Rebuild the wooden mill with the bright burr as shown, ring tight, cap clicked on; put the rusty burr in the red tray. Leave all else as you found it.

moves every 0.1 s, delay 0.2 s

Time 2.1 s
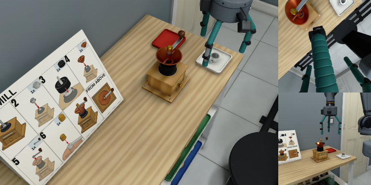C553 R557645400499600499558501582128e612553410

hold
R499494501
R498485502500500500460
R493484505500494502460
R487491509500484505460
R481501513501473512460
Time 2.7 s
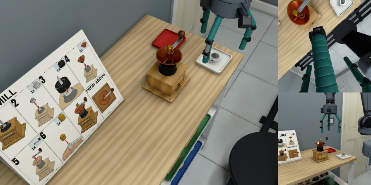C553 R555641401498600499555502584121e613553411

R477509515503464521460
R477512516507459525460
R479512515512458525460
R479513514516456519460
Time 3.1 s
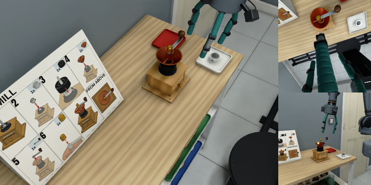C553 R546643407473596499508504600086e621553417

R479513514520456510500
R480514515520456499500
R483514514518458487500
R485514514515460481500
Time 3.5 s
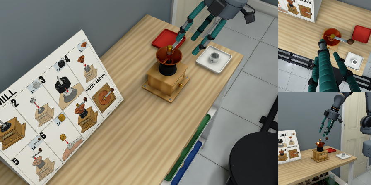C553 R537649414458591500446476581050e618553422

R485513513510463478500
R485513513507465478500
R484514513504467483500
R484515513501472488500
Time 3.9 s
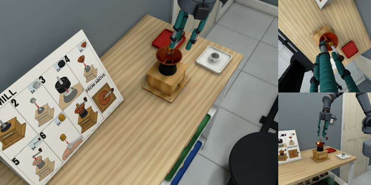C553 R531655420489599500407490534046e594561423

R489514510500484494500
R493512506
R498510502
R500507501
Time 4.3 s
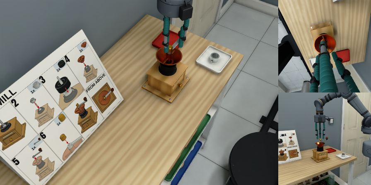C553 R526661424501600500400501509046e581569424

R500504500
hold
R500500500
hold
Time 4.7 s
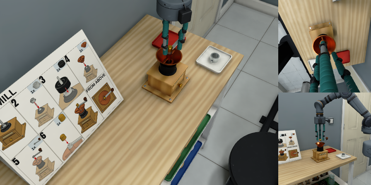C553 R526663424500600500400500509046e581569424

R500501500500500500486
R499503500
R499504500500500500485
R500503500
R500502500
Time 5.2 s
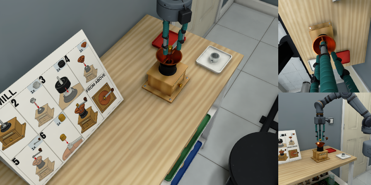C553 R526664424500600500400500509035e580570424

R500501500
hold
R500500500500500500479
hold
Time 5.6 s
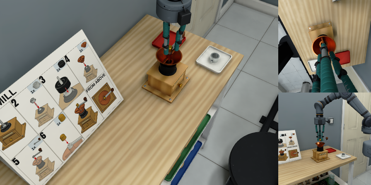C553 R526664424500600500400500509030e580570425

hold
hold
hold
hold
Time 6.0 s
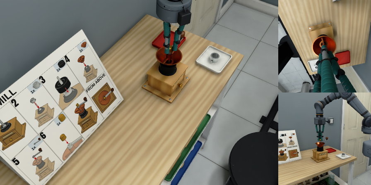C553 R526664424500600500400500509018e580570424

hold
hold
R500496500
R500491500
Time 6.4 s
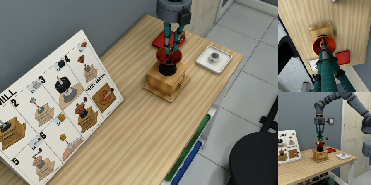C553 R526664424500600500400500509018e580570424

R500487500
R501486499
R507492495
R515502490
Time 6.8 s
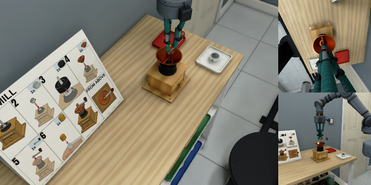C553 R526660424500600500400500509018e582568424

R525515482
R534526475
R539535471
R540540471
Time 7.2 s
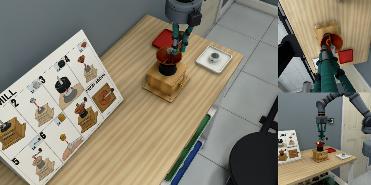C553 R536665417500600500400500509018e588565422

R534547476
R525553482
R514556490
R507556495
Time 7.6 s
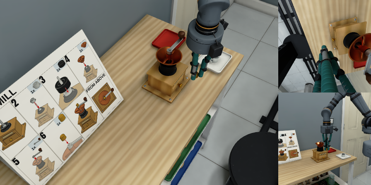C553 R550686406500600501400500509018e586567415

R502543499
R500529500
R499517501
R499512501
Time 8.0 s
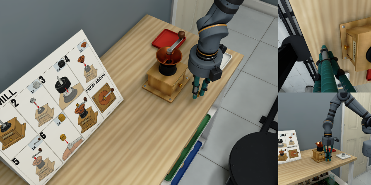C553 R552705405501600500400501509018e576578412

R500508500
R500507500
hold
hold
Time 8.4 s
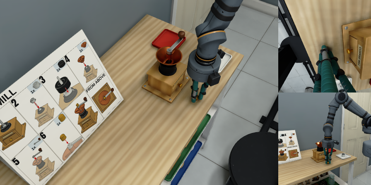C553 R552709405500600500400500509018e573581411

hold
R500500500500500500514
hold
hold
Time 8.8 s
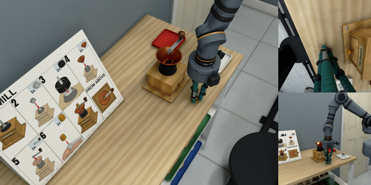C553 R552710405500600500400500509020e573581411

hold
hold
hold
R500495500500500500506
R500486500
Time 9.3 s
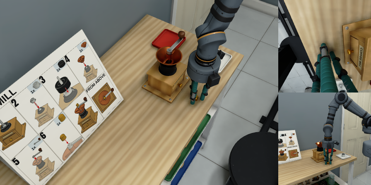C553 R552710405500600500400500509032e573581411

R500474500
R500461500500500501500
R497451501499500504500
R493445503498500509500
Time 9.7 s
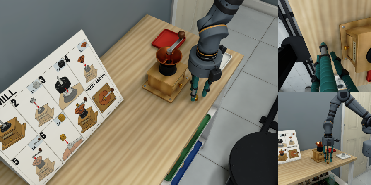C553 R551699405499600500400499509038e580573413

R487445508498500513500
R480447514498500514500
R472453519499500508500
R465460525502500498500
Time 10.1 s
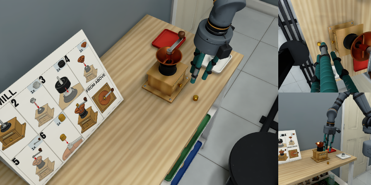C553 R546675408481598497402482509038e599560421

R462469527503500490500
R464479526502500485500
R471492522502501487500
R480506516501501492500
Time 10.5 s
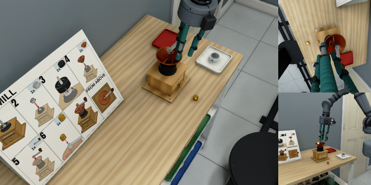C553 R532660419493600499401493508038e591563424

R488514510501500497500
R494515505
R498512501
R500510500
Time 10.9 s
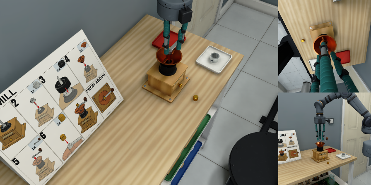C553 R526664424500600500400500509038e580570425

R500506500500500501471
R499503500
R500500500500500500500
R500500500
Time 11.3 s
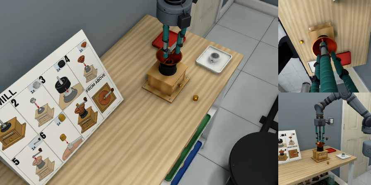C553 R526667424500600500400500509033e580570425

hold
hold
hold
hold
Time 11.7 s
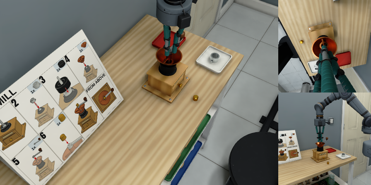C553 R526667424500600500400500509016e580570425

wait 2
R500492500
R500483500
R500474501
R501473502
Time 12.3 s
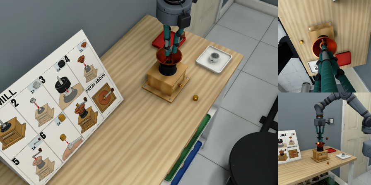C553 R526665424500600500400500509016e581569425

R505484507
R509499514
R516514525
R521524533
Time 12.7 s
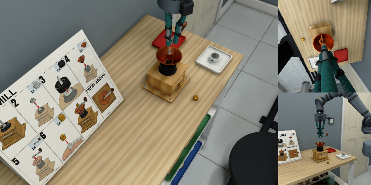C553 R527657426499600500400499509016e584567426

R523530537
R523533535
R521537532
R519541529
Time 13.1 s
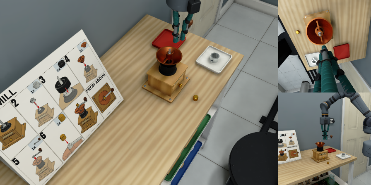C553 R536668440500600500400500509016e588567435

R516544524
R513548520
R509548514
R506546509
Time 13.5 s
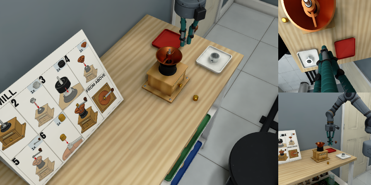C553 R544687452500600500400500509016e584574444

R503535504
R501524501
R501515500
R500510500
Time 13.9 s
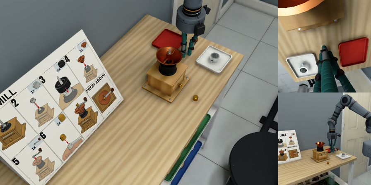C553 R546704455500600500400500509016e578583447

R500508500
R500506500
R500503500
hold
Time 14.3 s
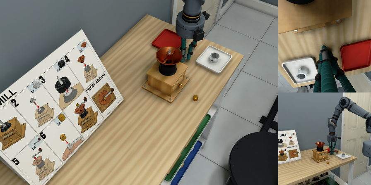C553 R546709455500600500400500509016e576586448

hold
R500501500500500500514
hold
hold
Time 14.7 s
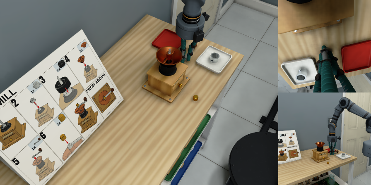C553 R546709455500600500400500509017e576586448

hold
hold
hold
R500495500500500500508
R500486500
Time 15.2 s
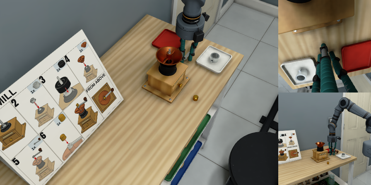C553 R546710455500600500400500509030e576586448

R499474499500505500500
R497463497500514502500
R494454492500526506500
R491449487499536511500
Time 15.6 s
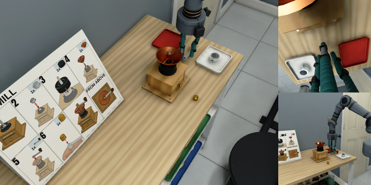C553 R545699455498600500402498519038e581578446

R487448481497543514500
R483451476493545515500
R480456472490546513500
R478460468487547511500
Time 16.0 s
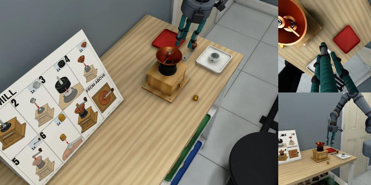C553 R540677447479598502431484571038e596563439

R477465465486546504500
R476469463487544495500e487499476
R478475466490537488500
R483483473494528486500
